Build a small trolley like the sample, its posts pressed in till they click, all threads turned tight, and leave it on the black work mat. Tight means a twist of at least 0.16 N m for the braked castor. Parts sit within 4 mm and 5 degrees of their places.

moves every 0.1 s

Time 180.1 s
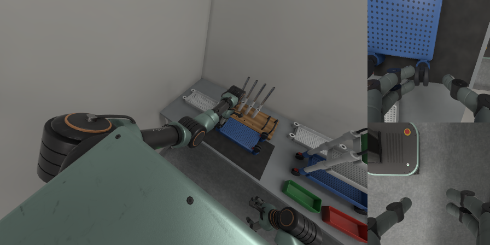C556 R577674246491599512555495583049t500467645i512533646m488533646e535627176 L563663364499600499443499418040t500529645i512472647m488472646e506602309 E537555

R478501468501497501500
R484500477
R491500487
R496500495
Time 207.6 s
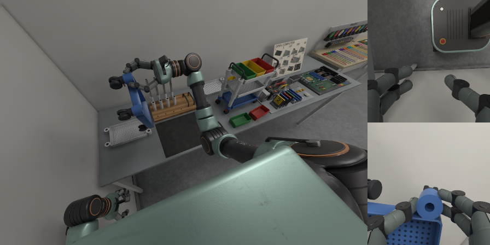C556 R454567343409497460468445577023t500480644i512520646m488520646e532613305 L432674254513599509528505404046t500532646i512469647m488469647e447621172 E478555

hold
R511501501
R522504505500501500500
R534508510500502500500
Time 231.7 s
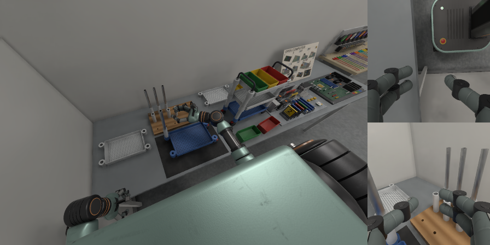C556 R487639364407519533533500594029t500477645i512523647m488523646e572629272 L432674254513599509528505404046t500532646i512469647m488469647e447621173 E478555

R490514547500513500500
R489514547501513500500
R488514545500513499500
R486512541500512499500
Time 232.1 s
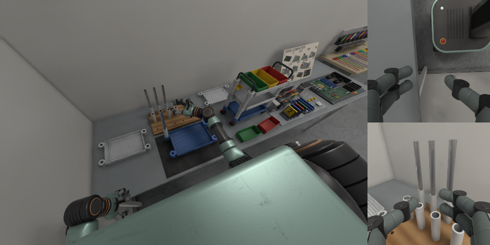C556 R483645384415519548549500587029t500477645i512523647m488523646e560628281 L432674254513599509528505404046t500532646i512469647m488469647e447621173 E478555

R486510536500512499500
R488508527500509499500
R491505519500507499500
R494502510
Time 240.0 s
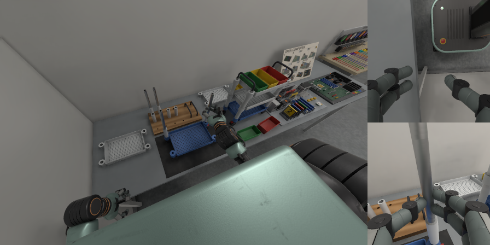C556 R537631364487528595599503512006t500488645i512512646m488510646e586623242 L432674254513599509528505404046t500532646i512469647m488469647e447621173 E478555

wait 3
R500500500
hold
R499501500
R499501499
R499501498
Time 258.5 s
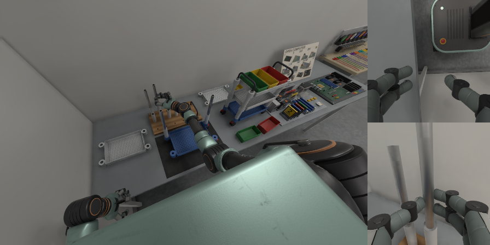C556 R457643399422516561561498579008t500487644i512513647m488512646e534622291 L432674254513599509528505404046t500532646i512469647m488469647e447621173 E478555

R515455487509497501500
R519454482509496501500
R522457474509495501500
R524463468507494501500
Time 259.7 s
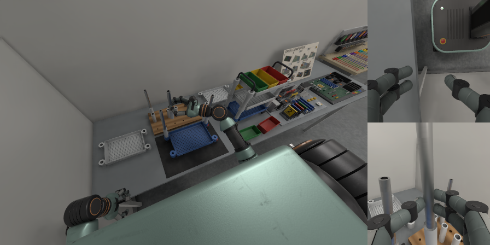C556 R486615354406514531529486595008t500487644i512513647m488512646e576628269 L432674254513599509528505404046t500532646i512469647m488469647e447621173 E478555

R515504449495485497500
R508506448495485497500
R501509449495486498500
R496512450495485499500
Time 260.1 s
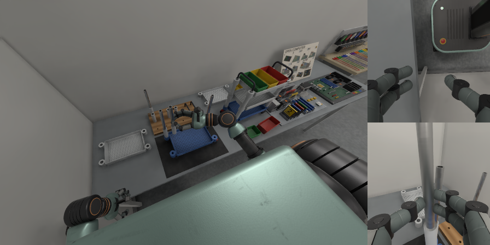C556 R489619332402519510509492599008t500487644i512513647m488512646e589623263 L432674254513599509528505404046t500532646i512469647m488469647e447621173 E478555

R494514453495485500500
R494516458496486501500
R495515467496489501500t500533479i500470483
R496513477497492501500
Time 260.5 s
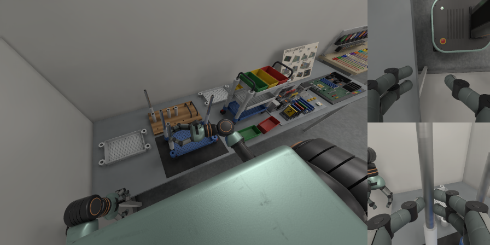C556 R486625316402518492491498600008t500487644i512513647m488512646e585625254 L432674254513599509528505404046t500532646i512469647m488469647e447621173 E478555

R498509487498495500500
R499504495499497500500
R500500499
hold
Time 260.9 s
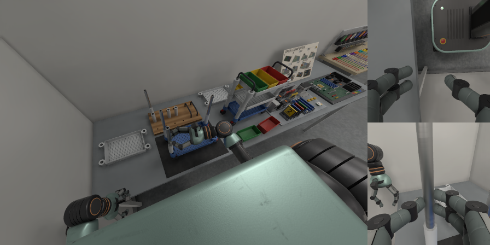C556 R486627314402518488488499599008t500487644i512513647m488512646e583626253 L432674254513599509528505404046t500532646i512469647m488469647e447621173 E478555

hold
R501502500500500499500
R502506501500500498500
R502509501
R501508500
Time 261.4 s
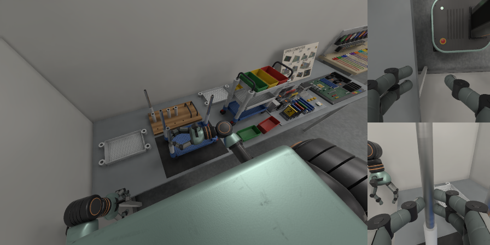C556 R486628314403519488488500599008t500487644i512513647m488512646e583626253 L432674254513599509528505404046t500532646i512469647m488469647e447621173 E478555

R500505499
hold
hold
hold
R500500500
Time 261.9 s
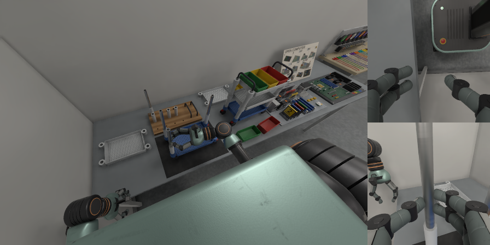C556 R487630314403519488488500599008t500487644i512513647m488512646e582626252 L432674254513599509528505404046t500532646i512469647m488469647e447621173 E478555

R500502500
R500504500
R500505499
R500505499
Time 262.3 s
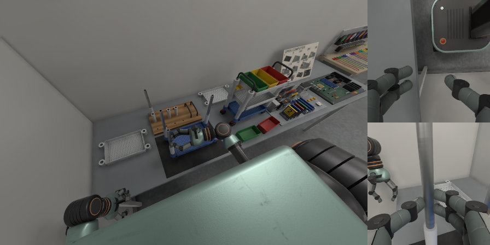C556 R486632314403519488488500599008t500487644i512513647m488512646e582627252 L432674254513599509528505404046t500532646i512469647m488469647e447621173 E478555

R501505499
R501505500
R500505500
R500504499
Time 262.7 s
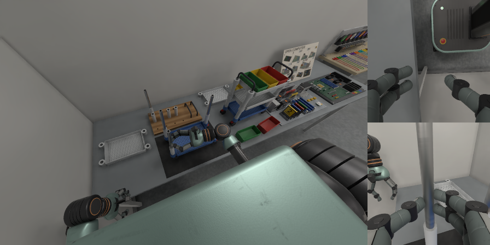C556 R486634315403519488488500599008t500487644i512513647m488512646e581627252 L432674254513599509528505404046t500532646i512469647m488469647e447621173 E478555

R500502499
R500499500t500532480m500472484
R500499500
hold
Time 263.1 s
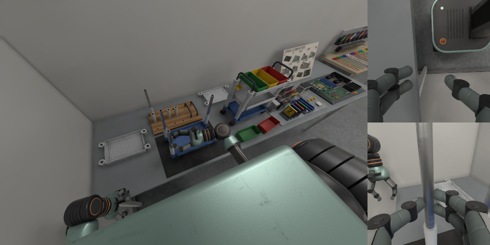C556 R486634315403519488488500599008t500487644i512513647m488512646e581627252 L432674254513599509528505404046t500532646i512469647m488469647e447621173 E478555

hold
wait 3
R500503500
R500506500
R501508499
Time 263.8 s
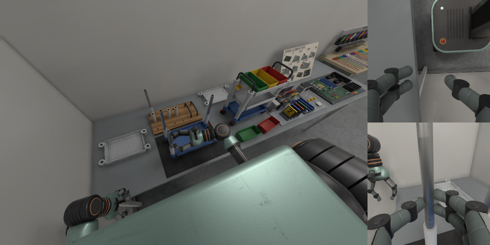C556 R486635315402519488488499599008t500487644i512513647m488512646e580627252 L432674255513599509528505404046t500532646i512469647m488469647e447621173 E478555

R501510499500501499500
R501511500
R501511500500500498500t500533478i500471484m500473485
R500511500
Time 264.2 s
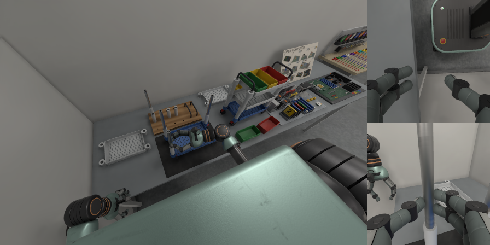C556 R486635315402518489488498599008t500487644i512513647m488512646e580627252 L432674255513599509528505404046t500532646i512469647m488469647e447621174 E478555

R500512500
hold
hold
R500501501499500499500
R500501501499500498500t500526485i500477489m500479490
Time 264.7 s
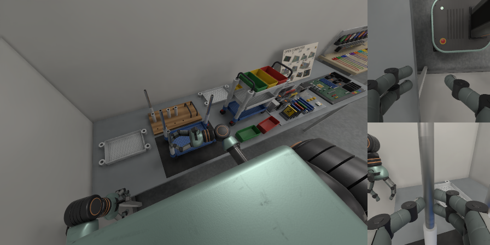C556 R486635315402518489488498599008t500488644i512513647m488512646e580627252 L432674255513599509528505404046t500532646i512469647m488469647e447621174 E478555

R500500501499500498500t500509496i500492497m500492497
R500498500t500499500i500501500m500501500
Rt500498500i500502500m500502500
R501498500t500498500i500503500m500503500
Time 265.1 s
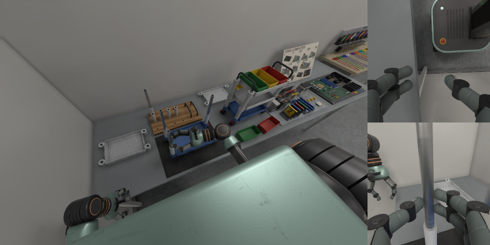C556 R487634315403520489488499599012t500485645i512514647m488514646e581627252 L432674254513599509528505404046t500532646i512469647m488469647e447621173 E478555

R510496501t500497500i500504500m500504500
R520495504t500492500i500508500m500508500
R525496517500504501500
R523499532501508501500t500495501
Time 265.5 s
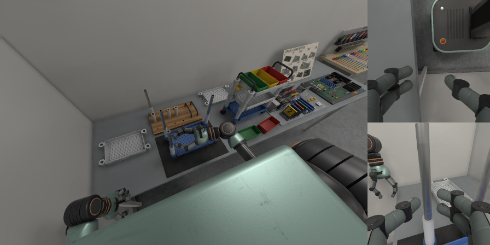C556 R492633316403520489488499599022t500480645i512520647m488519646e591622256 L432674254513599509528505404046t500532646i512469647m488469647e447621173 E478555

R512504544501512502500t500498501
R499509551501514502500
R488511551501514502500
R483513551502514502500
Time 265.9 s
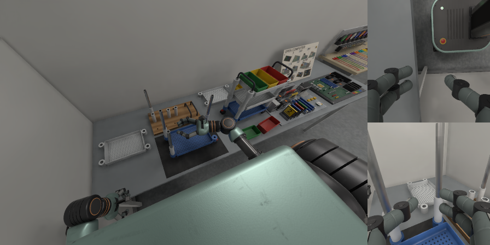C556 R494636338402517508507498600029t500476646i512523647m488522646e588624263 L432674254513599509528505404046t500532646i512469647m488469647e447621173 E478555

R479514549502515502500
R477514547502515501500
R473512544501515501500
R469512542501514500500
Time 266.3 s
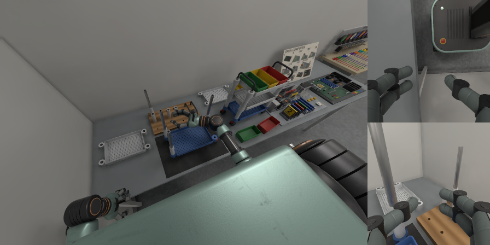C556 R485642358405514528528496596029t500476646i512523647m488523646e570630268 L432674254513599509528505404046t500532646i512469647m488469647e447621173 E478555

R464511539500513500500
R461510537500510500500
R460508536499506499500
R461507538498503498500
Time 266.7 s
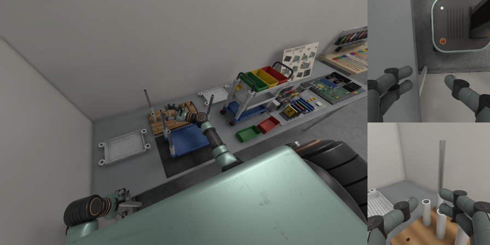C556 R470646374410514541540496591029t500476646i512523647m488523646e551630277 L432674254513599509528505404046t500532646i512469647m488469647e447621173 E478555

R464505537497501497500
R468505533496499497500
R474503526497498498500
R481501518497499498500
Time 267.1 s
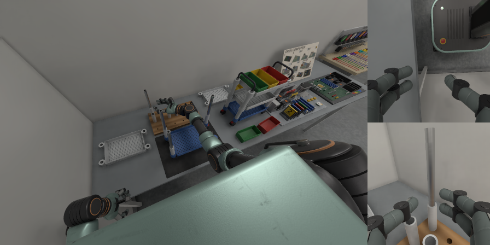C556 R456649388410518539540499592029t500476646i512523647m488523646e538622293 L432674254513599509528505404046t500532646i512469647m488469647e447621173 E478555

R491501508
R498499502
R501499499500500500500
hold
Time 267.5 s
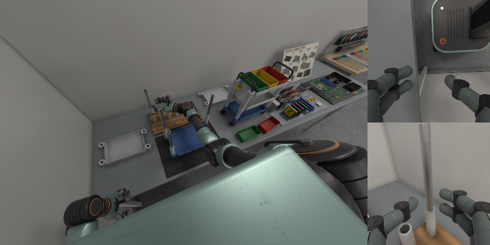C556 R453649391410520539540500592029t500476646i512523647m488523646e536620296 L432674254513599509528505404046t500532646i512469647m488469647e447621173 E478555

hold
R494500502501500501500
R488500505
R483500506501499501500
